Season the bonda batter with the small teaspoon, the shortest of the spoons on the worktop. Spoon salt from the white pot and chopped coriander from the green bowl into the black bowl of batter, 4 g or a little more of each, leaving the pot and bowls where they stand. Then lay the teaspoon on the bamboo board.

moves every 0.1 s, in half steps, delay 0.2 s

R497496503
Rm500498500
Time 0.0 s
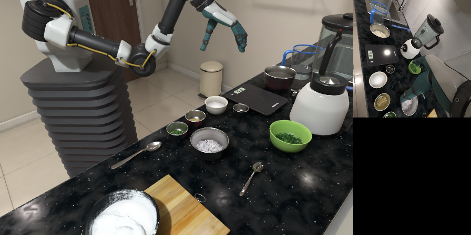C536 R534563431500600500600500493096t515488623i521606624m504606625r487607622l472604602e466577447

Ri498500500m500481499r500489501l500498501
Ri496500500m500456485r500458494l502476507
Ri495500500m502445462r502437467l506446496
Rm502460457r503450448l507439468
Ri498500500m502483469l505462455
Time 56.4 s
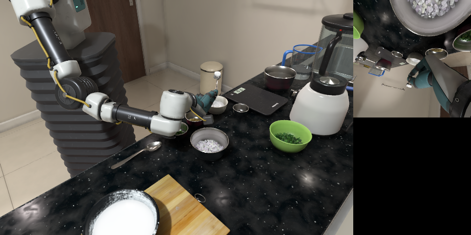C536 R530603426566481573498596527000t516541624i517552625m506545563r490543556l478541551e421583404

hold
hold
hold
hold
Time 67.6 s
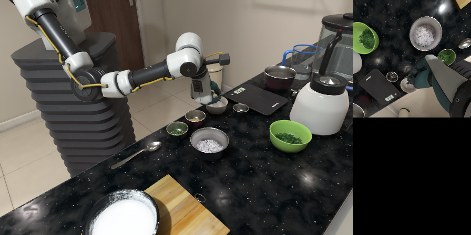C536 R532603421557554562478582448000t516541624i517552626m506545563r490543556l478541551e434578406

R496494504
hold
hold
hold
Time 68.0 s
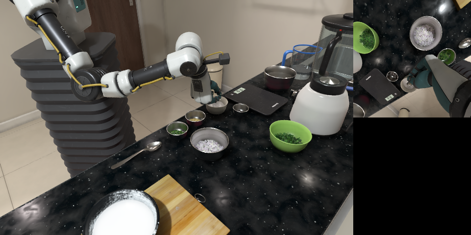C536 R532602422557554562478582448000t516541624i517552626m506545563r490543556l478541551e433578406

R499522504494500500500
R500544508489500500500
R499554513486500501500
R499546513487500502500
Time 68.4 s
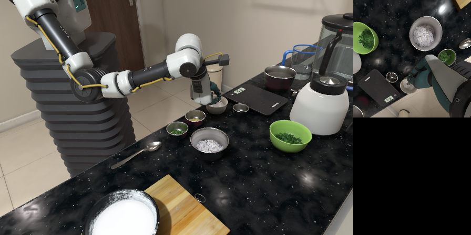C536 R532607422557556560478580445000t516541624i517552626m506545563r490543556l478541551e433579408

R501536514494500500500
R501528517501500499500
R499524521510500498500
R500522524515500498500t503521491
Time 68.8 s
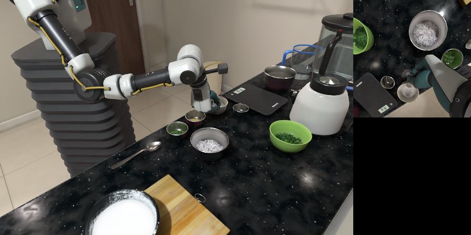C536 R533616425557559557478578441000t517541624i517552626m506545563r490543556l478541551e432581412

R498522523521500498500
R499522518527500498500
R499512507531500496500
R497502497534500496500
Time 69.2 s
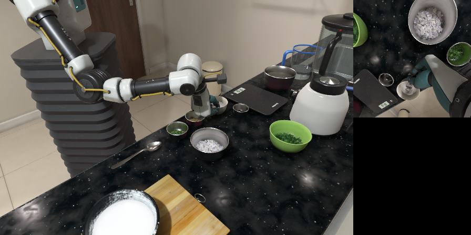C536 R533620429557550565479586453000t516541624i517552626m506545563r490543556l478541551e431582412

R497494492535500494500
R495492490538500494500
R495490490538502494500
R494490492537502493500
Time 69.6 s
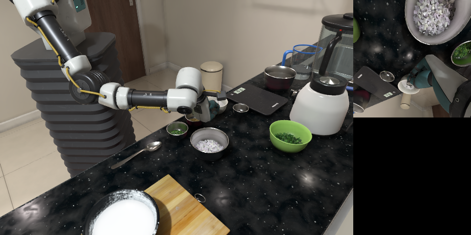C536 R533620428558530575482595476000t516541624i517552626m506545563r490543556l478541551e430581408

R493488493538502491500
R493484493538504491500
R493466496535506489500
R492448500532508486500
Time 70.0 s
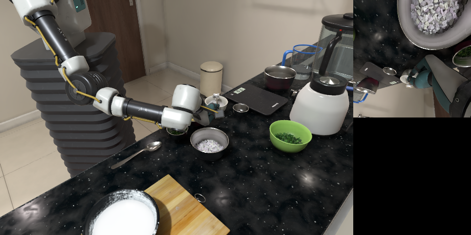C536 R532617426561507579486599502000t516541624i517552626m506545563r490543556l478541551e428581406

R489432506531510485500
R489430509528510485500
R493450507518506489500
hold
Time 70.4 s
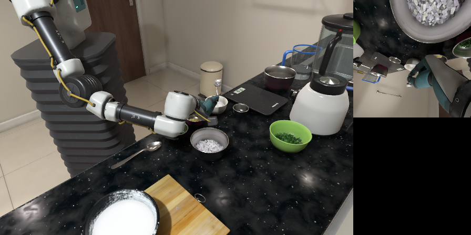C536 R530605426565485574496597524000t516541624i517552626m506545563r490543556l478541551e422583404

hold
hold
hold
R497496503
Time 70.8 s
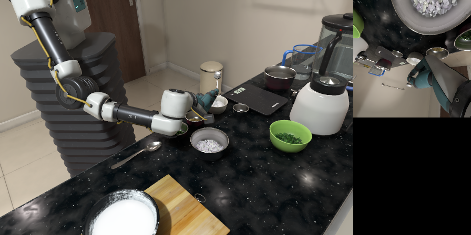C536 R530602426566481573498596527000t516541624i517552626m506545563r490543556l478541551e421583404

hold
hold
hold
hold
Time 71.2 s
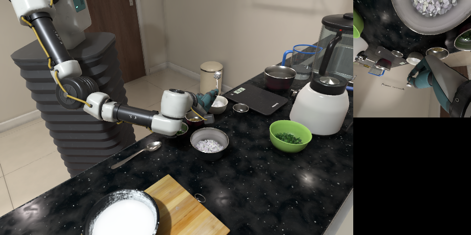C536 R530602426566481573498596527000t516541624i517552626m506545563r490543556l478541551e421583404

hold
hold
hold
R488488454506516500500
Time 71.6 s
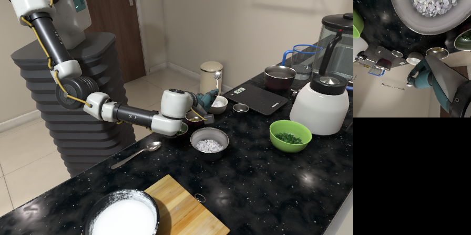C536 R530602426566481573498596527000t516541624i517552626m506545563r490543556l478541551e421583404

R478478406514530499500
R467478380514542499500
R466482384513546498500
R465488391507548498500t503521491
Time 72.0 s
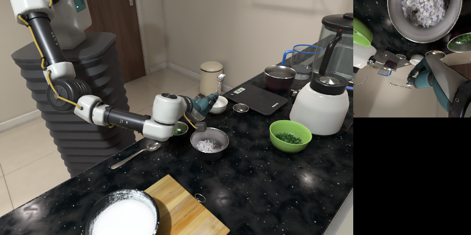C536 R527600411577477559503594533000t516541624i517552626m506545563r490543556l478541551e413582397

R463492395504550498500
R459498400500552497500
R455502407497552497500
R450504410494554497500
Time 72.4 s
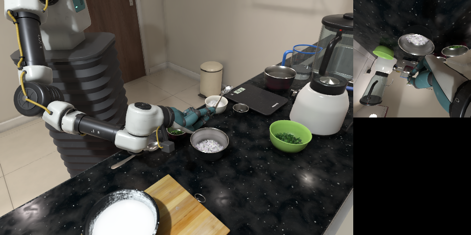C536 R521599387592474529516593533000t515541624i517552626m506545563r490543556l478541551e397579388

R446504414494554497500
R439504419493554499500
R436502427494550500500
R449500450496538499500
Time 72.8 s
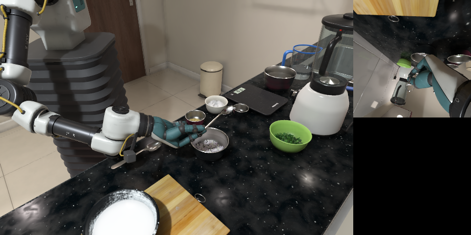C536 R510600368596474495526594521000t515541624i517552626m506545563r490543556l478541551e382573382

R465498470499526499500
R475496483500520500500
R480492487500518497500
R478496485500518500500e483504509
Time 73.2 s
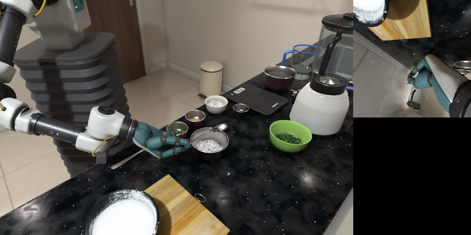C536 R501600358593474475530594514000t515541624i517552626m506545563r490543556l478541551e375568379

R477498484500516500500e483504509
R477500487499516501500
R478498485500516500500
R477496484500518500500
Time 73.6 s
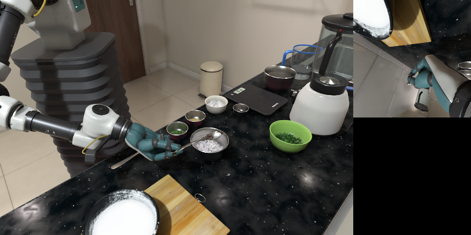C536 R495601354590474465531594510000t515541624i517552626m506545563r490543556l478541551e371568379

R477496484500518500500
R478496485500516500500
R477496484500516500500
R474496481500518500500
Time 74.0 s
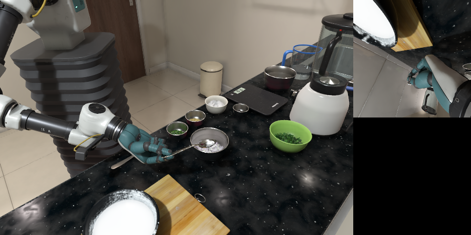C536 R490601350585474455532594507000t515541624i517552626m506545563r490543556l478541551e368565378

R455498475501528499500
R432498467503540500500
R414498467504546501500
R408500467507548501500
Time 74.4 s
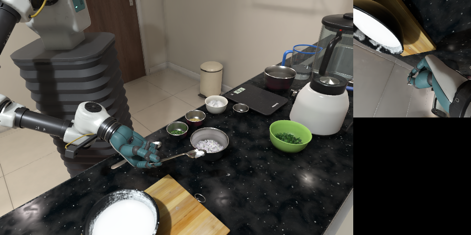C536 R480601344575475439533594501000t515541624i517552626m506545563r490543556l478541551e365561376

R406500472508548500500
R406502478508548500500
R406502484507548501500
R408502488506548505500
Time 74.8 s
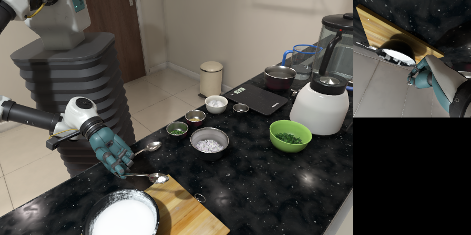C536 R460601336552479417532595496000t515541624i517552626m506545563r490543556l478541551e361553373

R437502494498532523500
R472500498489516541500
R494500500484506556500
R500500503481502562500
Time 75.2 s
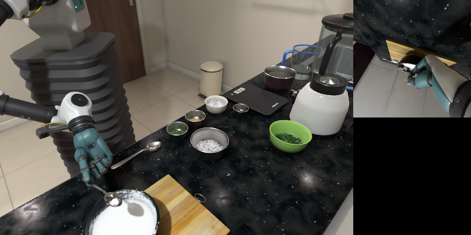C536 R446602334535484408516598489000t515541624i517552626m506545563r490543556l478541551e359554374

R500500503481500562500
R500498503480502563500
R503496503481502564500
R510492504483500563500
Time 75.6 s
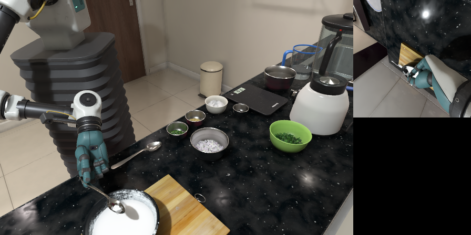C536 R446603334540487409474594476000t515541624i517552626m506545563r490543556l478541551e361570385

R514488505481500562500
R519484506481500562500
R520484508480500563500
R520482508480500563500
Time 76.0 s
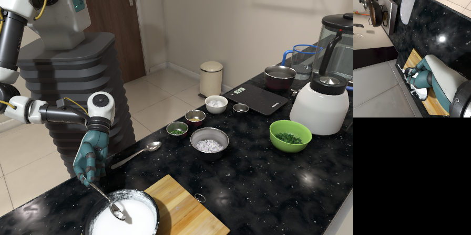C536 R448602335543494410438570465000t515541624i517552626m506545563r490543556l478541551e369581395

R520484508481500562500
R519484506484500556500
R513490507490500537500
hold
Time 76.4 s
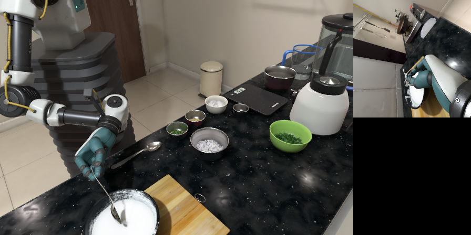C536 R452599336545501410416534458000t515541624i517552626m506545563r490543556l478541551e378587401

R501496501497500503500
hold
hold
hold
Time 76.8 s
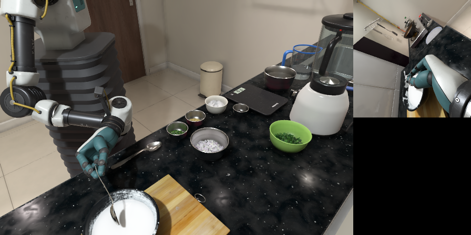C536 R452599336544502410413526458000t515541624i517552626m506545563r490543556l478541551e379588402

hold
hold
hold
hold
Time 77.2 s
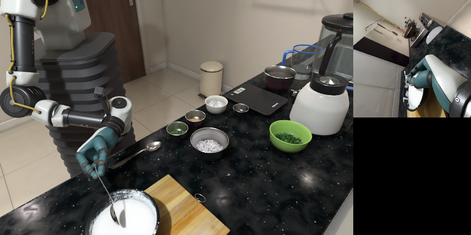C536 R452599336544502410413527458000t515541624i517552626m506545563r490543556l478541551e379588402

hold
hold
hold
hold
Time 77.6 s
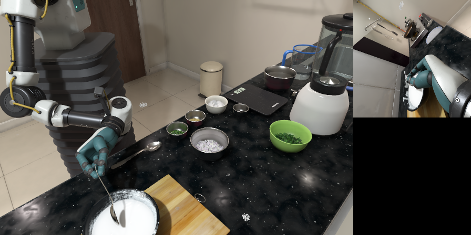C536 R452599336544502410413527458000t515541624i517552626m506545563r490543556l478541551e379588402

hold
hold
hold
hold
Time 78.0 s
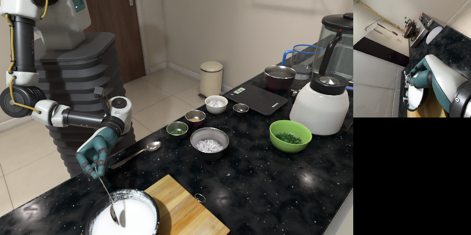C536 R452599336544502410413527458000t515541624i517552626m506545563r490543556l478541551e379588402

Rt503520491i505476488
hold
hold
hold
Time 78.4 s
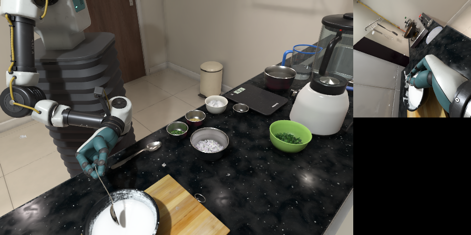C536 R452599336544502410413527458000t515540624i517551625m506545563r490543556l478541551e379588402

hold
hold
hold
hold
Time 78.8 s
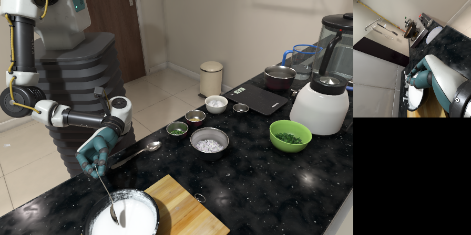C536 R452599336544502410413527458000t515540624i517551625m506545563r490543556l478541551e379588402

hold
hold
hold
hold
